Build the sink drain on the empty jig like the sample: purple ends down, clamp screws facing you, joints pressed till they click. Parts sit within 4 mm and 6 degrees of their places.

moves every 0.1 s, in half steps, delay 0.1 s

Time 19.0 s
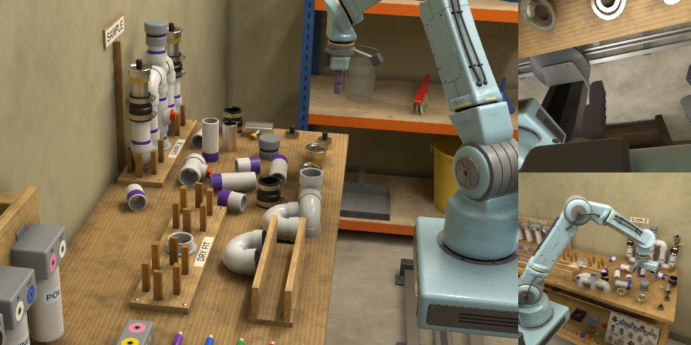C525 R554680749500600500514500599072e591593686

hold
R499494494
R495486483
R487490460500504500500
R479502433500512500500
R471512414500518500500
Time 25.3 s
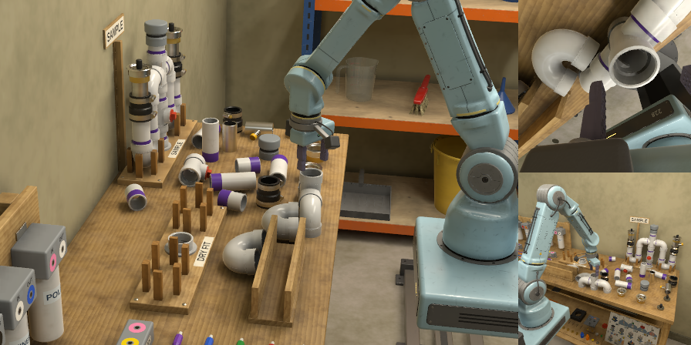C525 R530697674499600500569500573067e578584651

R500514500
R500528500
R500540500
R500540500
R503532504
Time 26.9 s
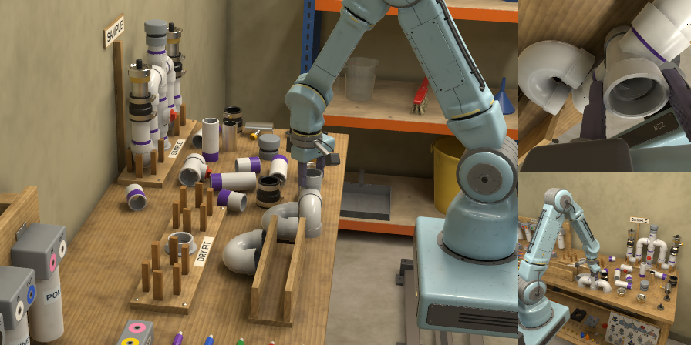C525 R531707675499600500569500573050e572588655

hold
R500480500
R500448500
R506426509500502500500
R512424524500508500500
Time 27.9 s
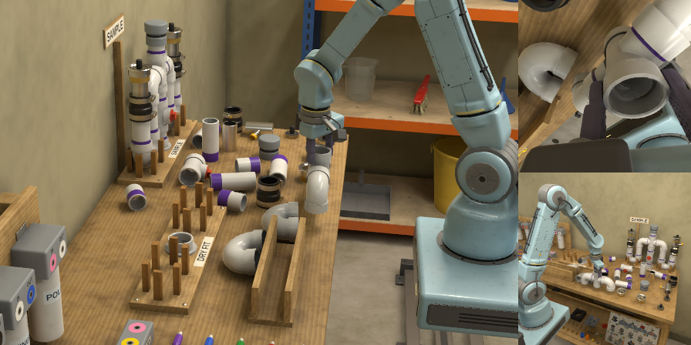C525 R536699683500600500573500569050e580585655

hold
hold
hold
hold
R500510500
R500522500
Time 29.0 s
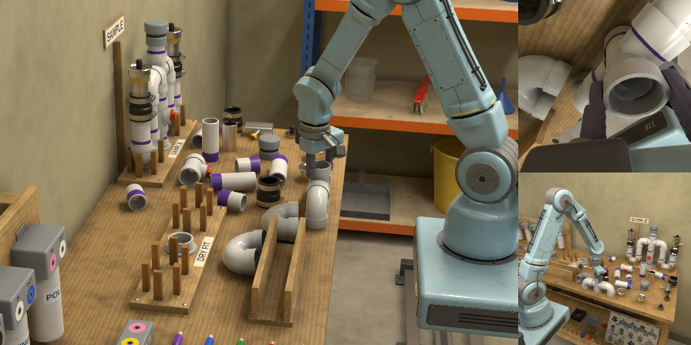C525 R536707683500600500573500568050e574588658

R500500500
hold
hold
R500502500500500500517
hold
hold
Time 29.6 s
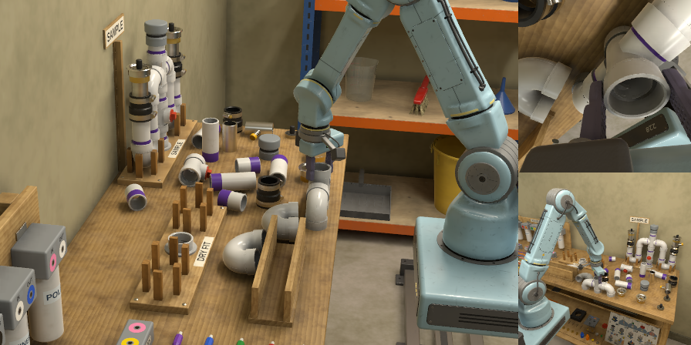C525 R536708683500600500573500568060e573588659

hold
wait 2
R500498498
R498496498
R498482498
R498458500500498500500
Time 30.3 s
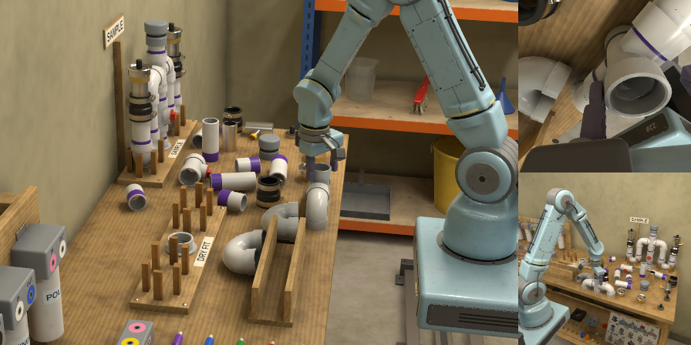C525 R536707683500600500573500568067e574588658

R499442496502490502500
R498436488505478505500
R494442475507470507500
R491458461509468507500
R490474451509468505500
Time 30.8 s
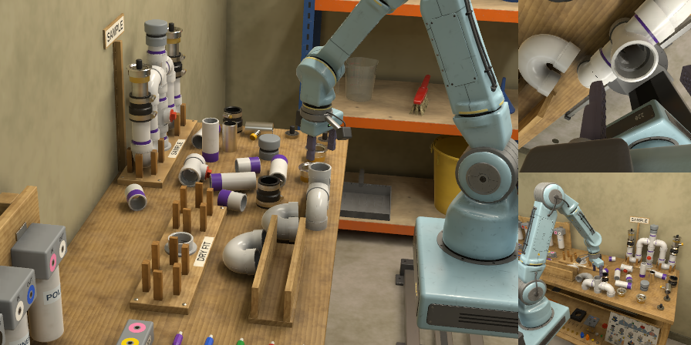C525 R535692679495600504561499580067e587581649

R491486447509468505500
R489498447509468505500
R489508445509468505500
R490518451509468505500
R493532459511468504500
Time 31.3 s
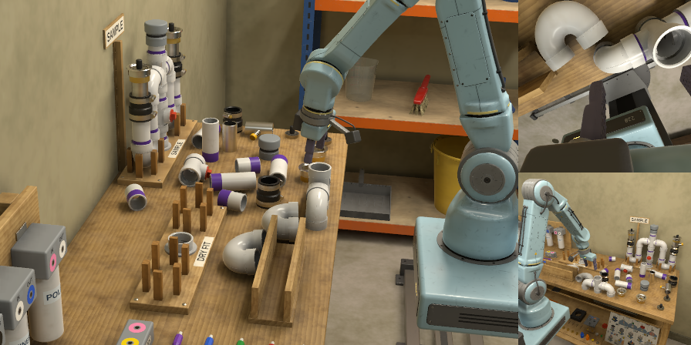C525 R532691664489599511534494594067e589579643

R492544467511470504500
R494554475511470504500
R495558483511472502500
R494558489508478501500
R493550495506486501500
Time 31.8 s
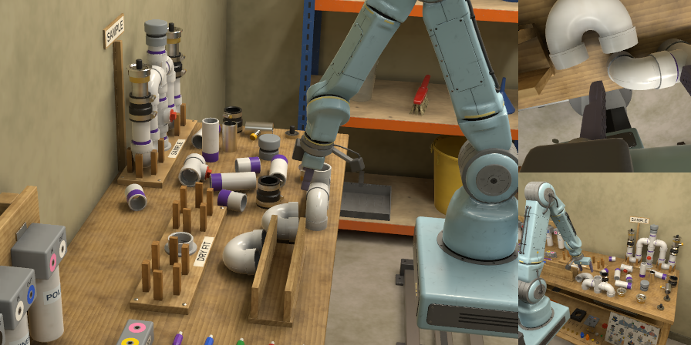C525 R530704657482597517506484599067e575584637

R496538501
R496524503
R498510502
hold
hold
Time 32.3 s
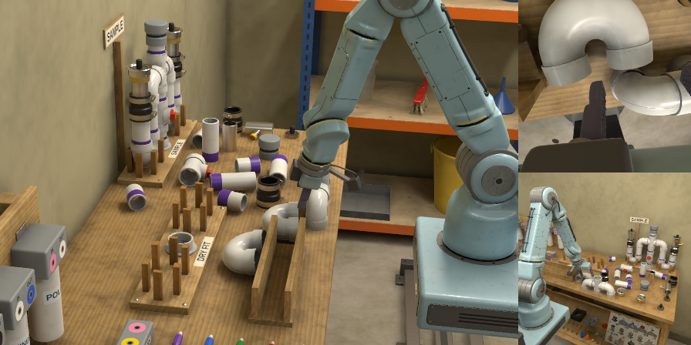C525 R529711657481597518503482598067e569588634

R496512503
R495530507
R491548510
R489556510
R492540512
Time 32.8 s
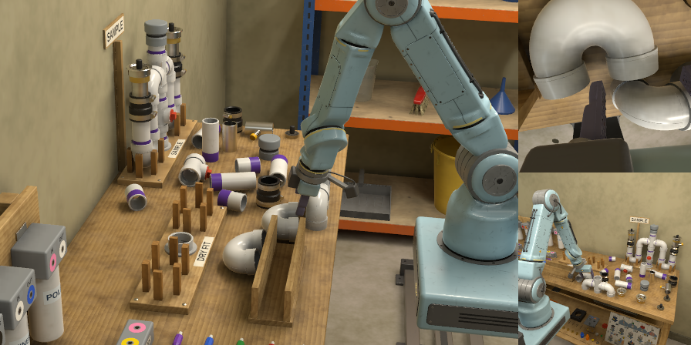C525 R528719659481597518503482598067e558595632

R496520511
hold
R500502502
hold
hold
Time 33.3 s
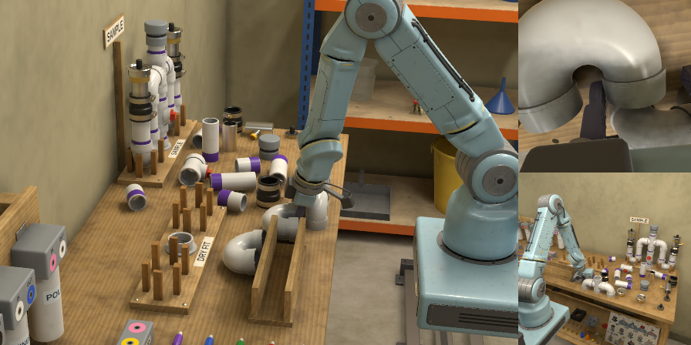C525 R527723660481597518503482598067e555597633

R500500500500500500468
hold
hold
hold
hold
hold
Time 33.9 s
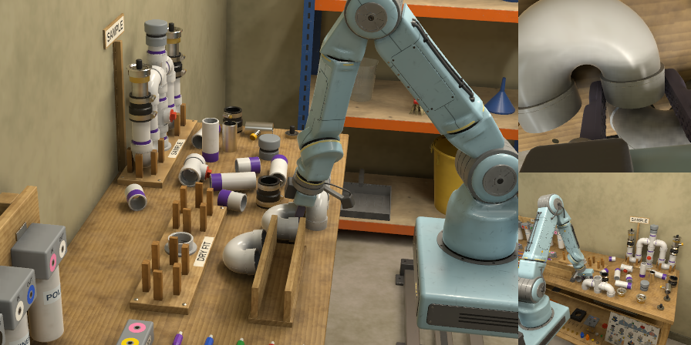C525 R527723660481597518503482598050e555597633

R500494500
R500466500
R498432500
R500412500500496502500
R498412500500492500500
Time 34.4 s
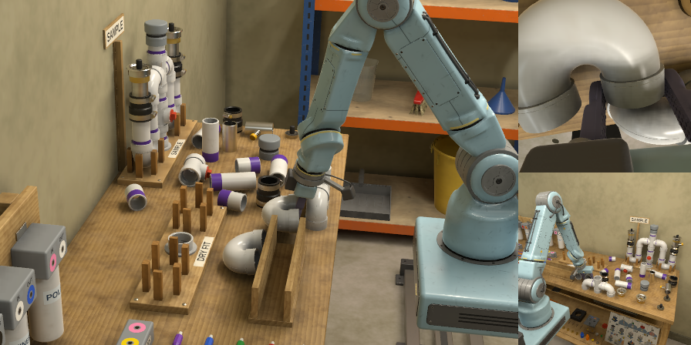C525 R527713660481596518502482598049e568588638

R498440500500480500500
R496470499502468502500
R493486497505462503500
R494486499505462503500
R494486499504464501500
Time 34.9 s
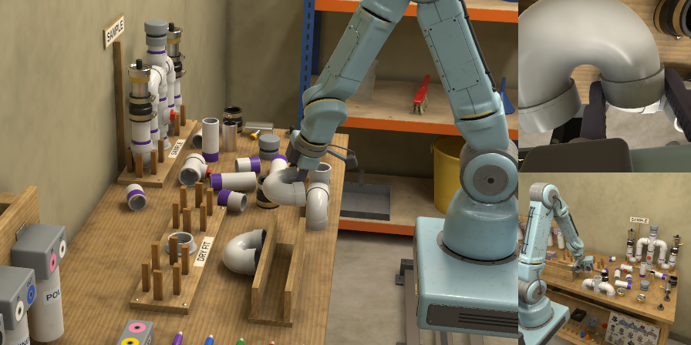C525 R526702660476596515478479595049e580583644

R492486499505462503500
R489488498505462505500
R489488498505464505500
R488490498507464505500
R486492500507464505500
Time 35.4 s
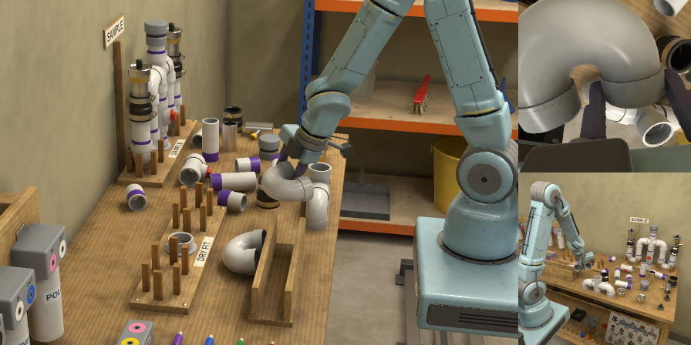C525 R523698660468594510447474580049e584582649

R486494498507464505500
R486494498507464505500
R486494498509464507500
R484494499509464507500
R483494497509464507500
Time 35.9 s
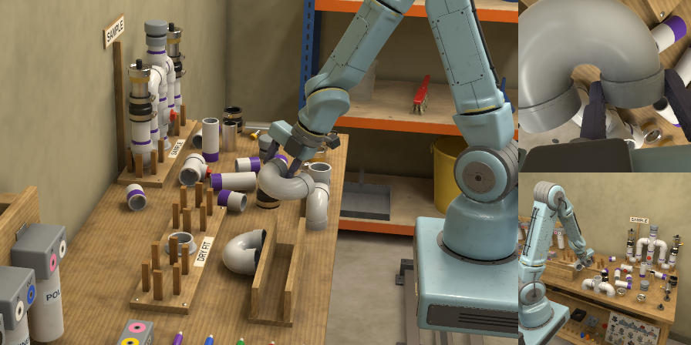C525 R519697659461592505424465555049e585582655

R484494499510466509500
R486496498512466508500
R486496498512464508500
R484494499512466510500
R484494499512466510500
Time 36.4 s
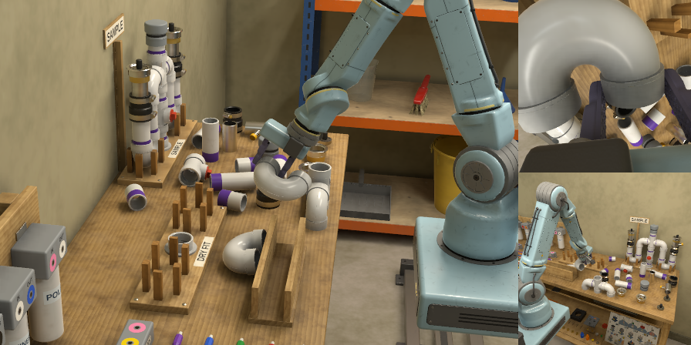C525 R515695659454589500414455522049e584583656

R483494497512466510500
R486496500512470510500
R491498497507482507500
R498498498502494502500
hold
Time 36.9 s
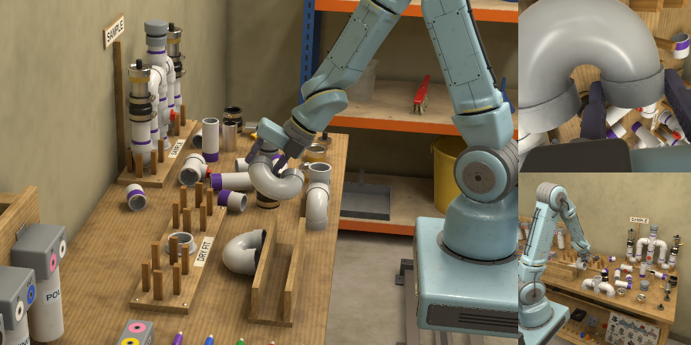C525 R511694658447585497415447496049e583583655

hold
hold
hold
R494498499507486505500
R486496498514472510500
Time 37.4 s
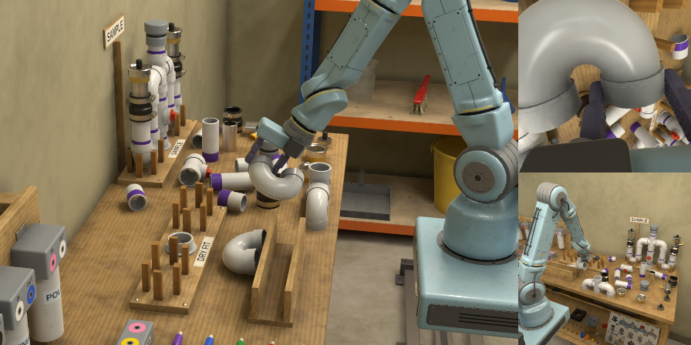C525 R511694659447584496416446492049e583583655

R481494497516468512500
R482494499516468512500
R482494499516468513500
R482494499516470513500
R482494499519472515500
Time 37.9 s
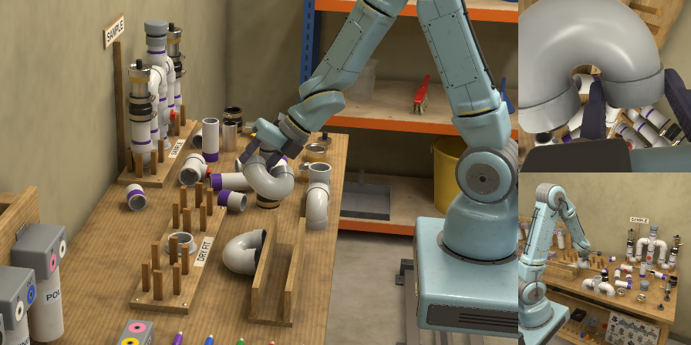C525 R506692658439579492430442459049e580584651

R482492499519472515500
R481492497519472515500
R480492499521472515500
R477494498521472517500
R477494498521474517500
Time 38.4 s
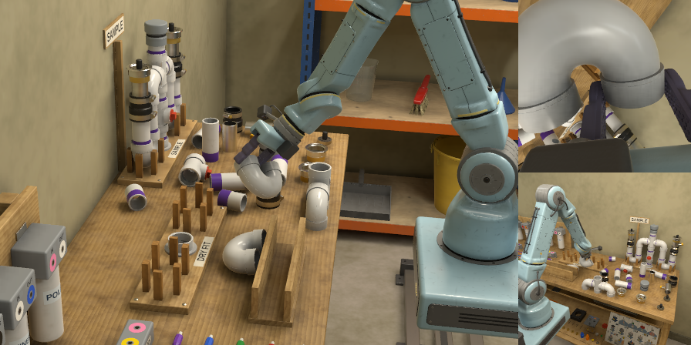C525 R500690658431571489454444431049e576585649

R478492500523476518500
R478490500523478518500
R475492498523478518500
R473492498523478518500
R471490499524480520500
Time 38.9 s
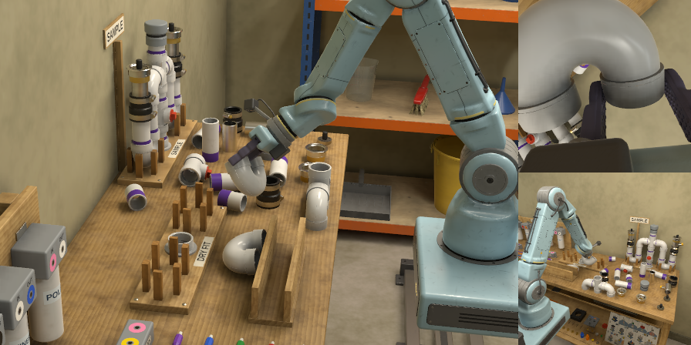C525 R493688658422561487480456412049e571587646

R471488499526482522500
R467488499528484522500
R465488500526488522500
R461486498526490524500
R457484499529492526500
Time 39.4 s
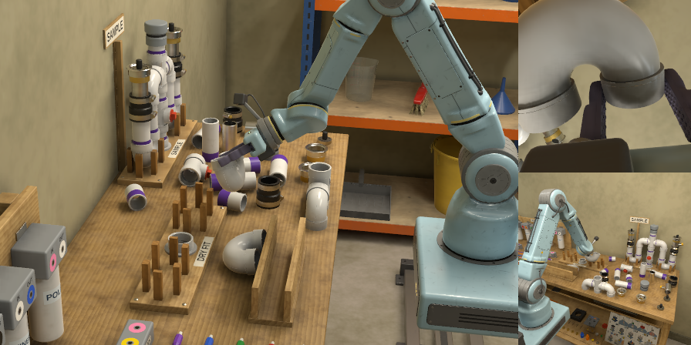C525 R484685657412547489500478402049e565591643

R451482498527496526500
R445484499525500526500
R447498501520502525500
R454512502513504520500
R472524501506502511500
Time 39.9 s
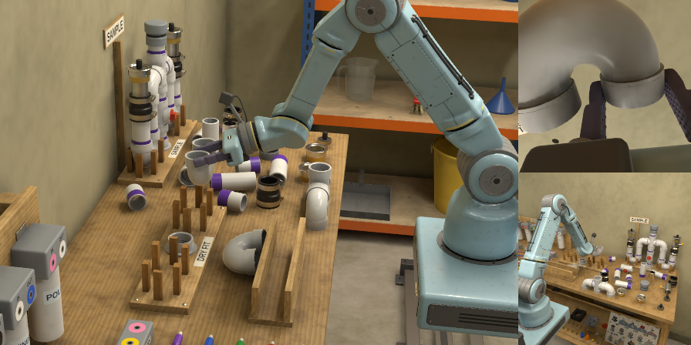C525 R470683658404527497503499400049e553598638

R489526498
R498516500
R500506500
hold
hold
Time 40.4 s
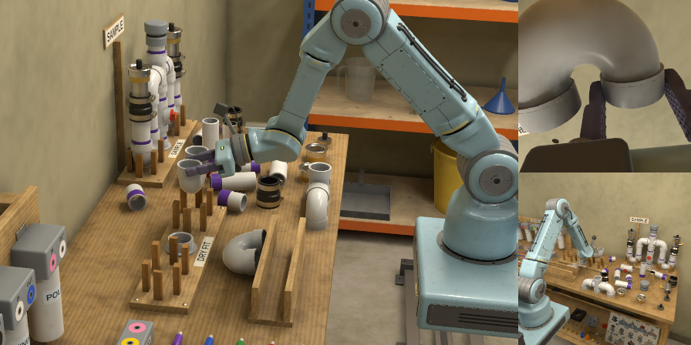C525 R469687657403526497503500400049e550602639

R500504500
R500512500
R498522500500498498500
R500532500
R500540500500500500500
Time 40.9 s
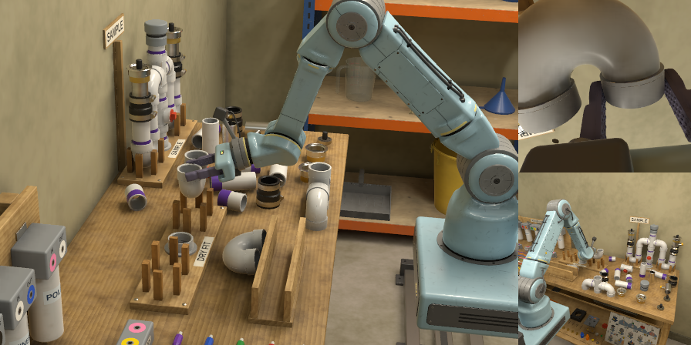C525 R469692657404527496504500400049e547605639

R500544500
R500542500
R502538500
R500530498
R500524500
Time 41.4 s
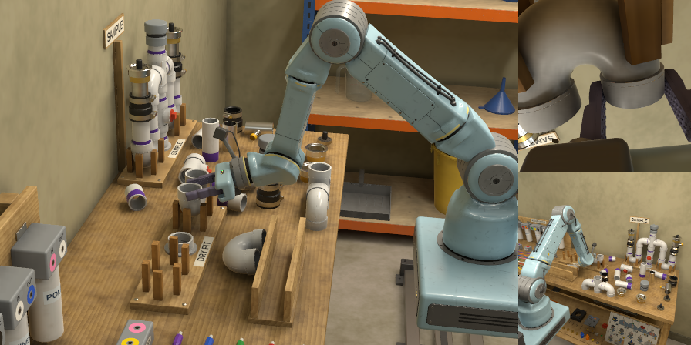C525 R468702657404526497503500400049e540613641

R500514500
R500508500
hold
hold
R500502500500500500514
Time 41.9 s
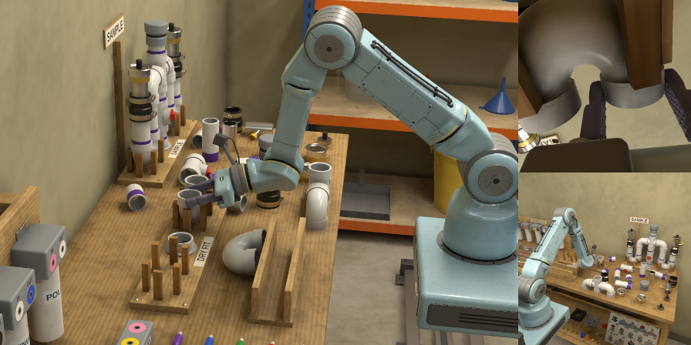C525 R468704657404526497503500400049e538614641

hold
hold
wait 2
R502498502
R507496503
R527490504496500499500
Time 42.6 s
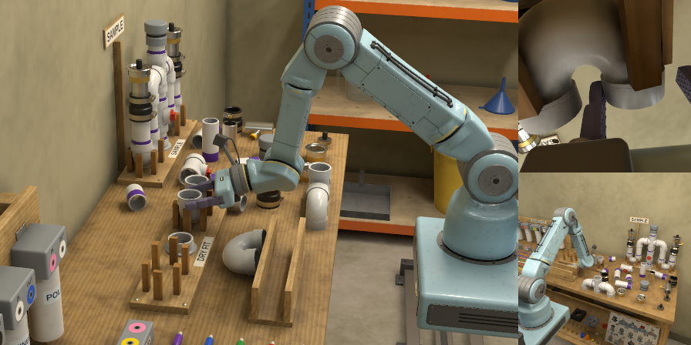C525 R469704657404526497503500400063e539614641

R545486503489502496500
R545488503478504491500
R530494499469504487500
R522496496465506486500
R519496491465506486500
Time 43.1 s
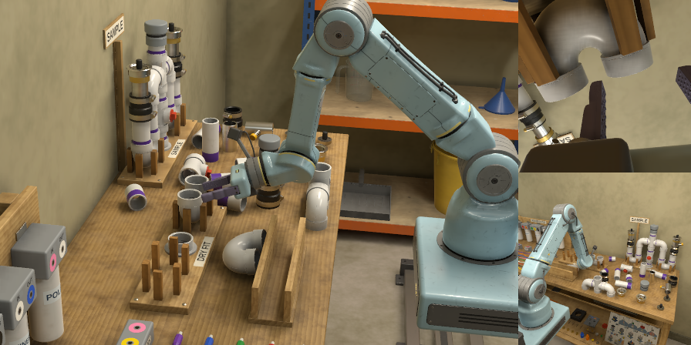C525 R478702658406533494500481402063e545607645

R518498487467508485500
R515498483467508485500
R513498480467508483500
R511498482467510483500
R511498480469512483500
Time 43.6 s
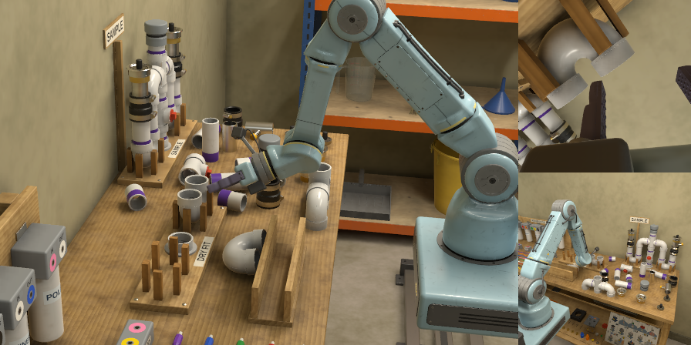C525 R483701654410543489488452413063e551602647

R509500480469512483500e520484511
R509500480469512483500
R509498482471512483500
R509498480470514481500
R509500480470514481500
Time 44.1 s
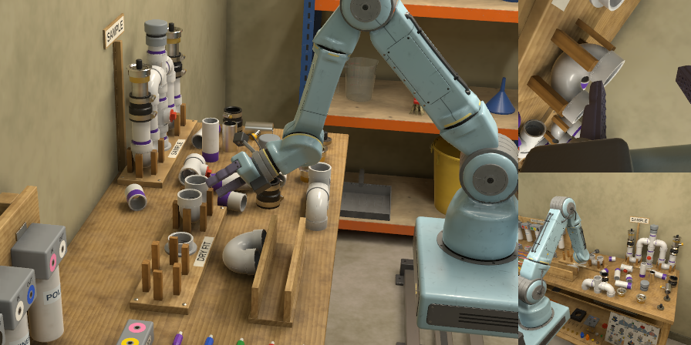C525 R485701648417553485469433433063e556598649

R509498480473516482500
R509498480472518480500
R509500480472518480500
R507498483474518480500
R507498483476518480500
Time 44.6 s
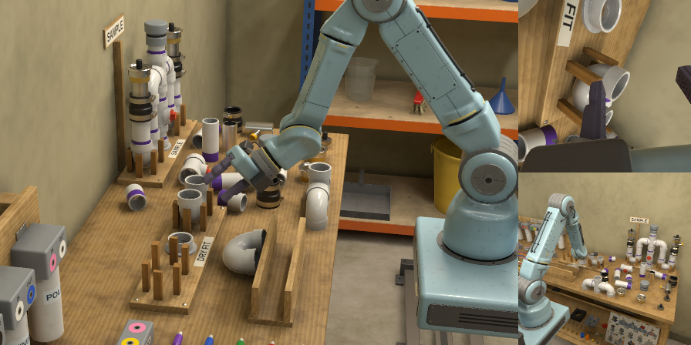C525 R488701643425564482447426460063e561595651

R509500480475520482500
R509500480477522482500
R509498480478522479500
R507498483478522479500
R508500485481522481500
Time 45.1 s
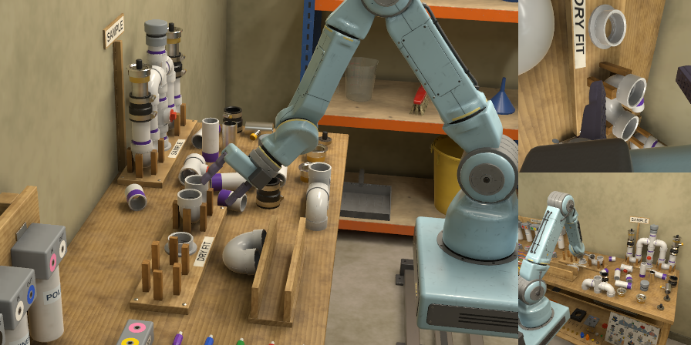C525 R490701637434573481428432489063e564593653

R504500489488514488500
hold
hold
hold
R503500491493510493500
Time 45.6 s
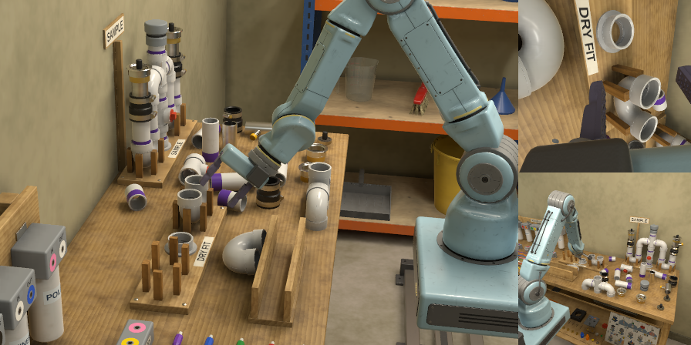C525 R491701636438576481423437501063e564593653

R508500485485522484500
R509498480483526481500
R507498481482528479500
R507498481482528479500
R509500482485528480500
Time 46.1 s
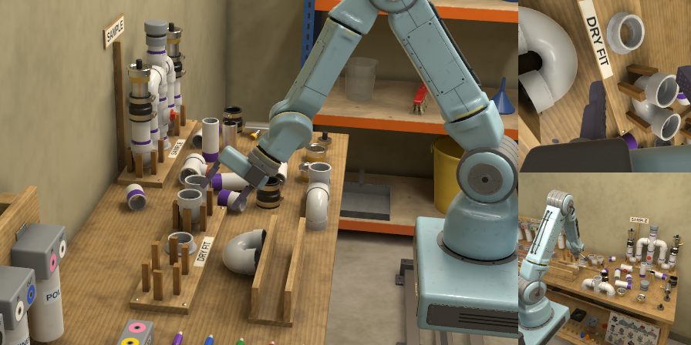C525 R492700631446582482417451526063e565592652

R509500482487530482500
R507498481489530482500
R507498483489530482500
R508500485489530482500
R507500483491532481500
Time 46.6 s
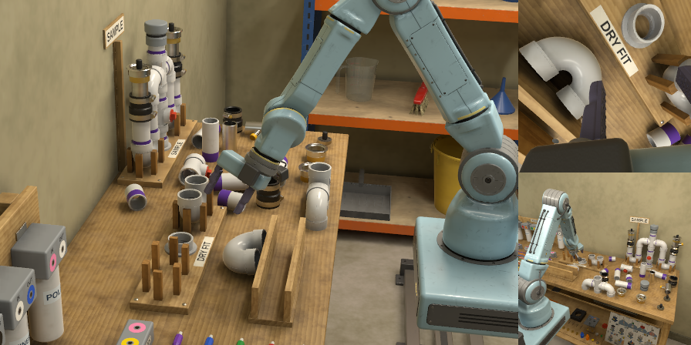C525 R495700627457589485421471554063e565591645

R507500481493532481500
R509498480493532483500
R507498483493532485500
R509500482495534485500
R509500482497534484500
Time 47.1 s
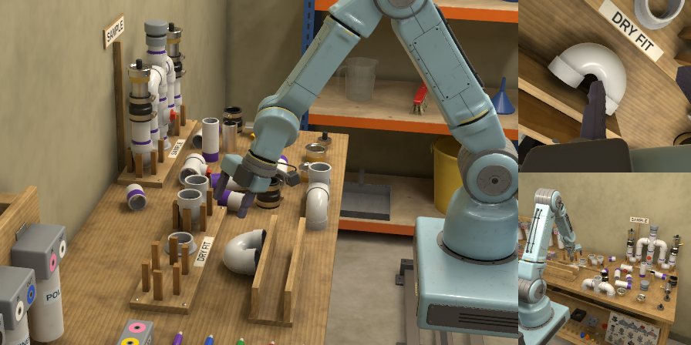C525 R497700622468594490439487578063e565590634

R507500481497534484500
R507500483497534484500
R509500482498534486500
R509500480500536486500
R509502480500536486500
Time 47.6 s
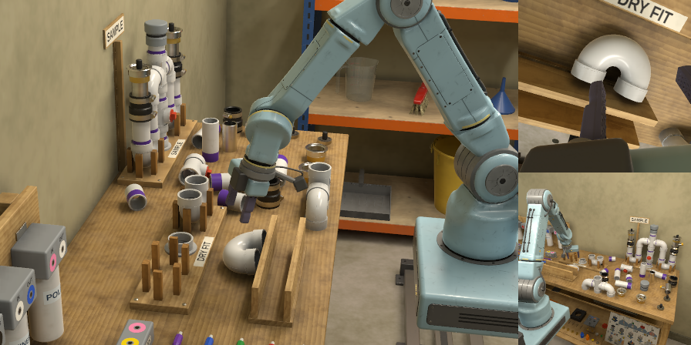C525 R499700617479598496467497594063e565591623

R509502480502534488500
R509500480502534488500
R509502478502536488500
R509504480504536489500
R509502478504534489500
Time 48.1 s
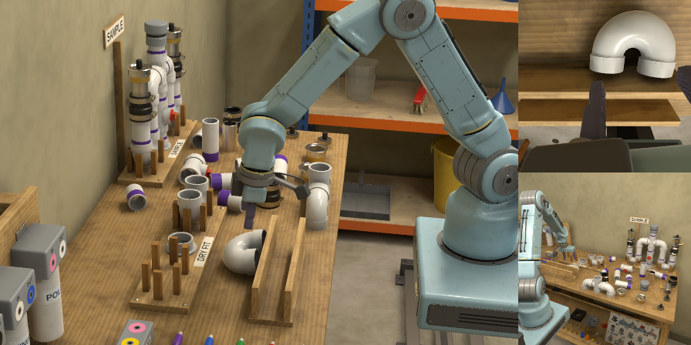C525 R502700611491600503500497600063e564593613

R509504478505530491500
R509508478505524493500
R509516478
R505520483
R504514489500500500500
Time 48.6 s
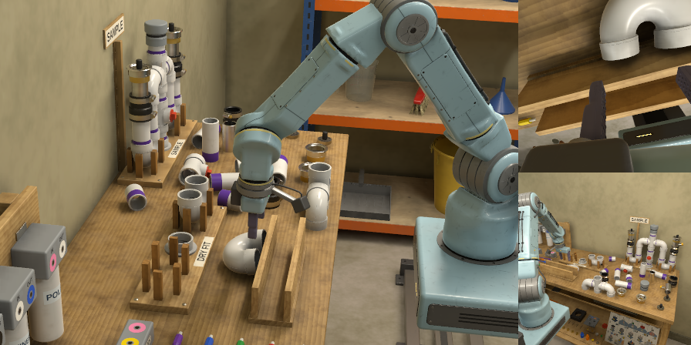C525 R504703605498600507521493598063e563596606

hold
hold
hold
R500514500498500500497
R498528502
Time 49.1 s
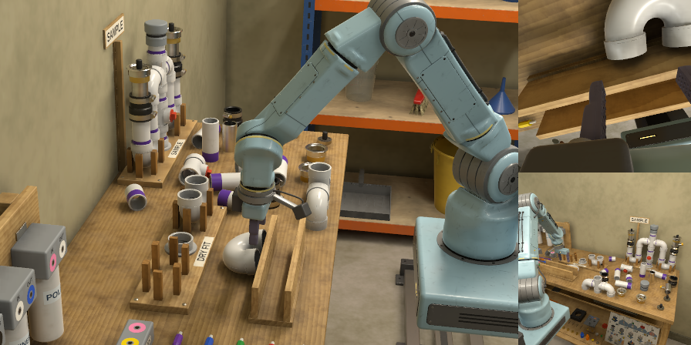C525 R504705604498600507521494598062e562597606

R499544504
R499552504
R499558504
R499554504
R501536506
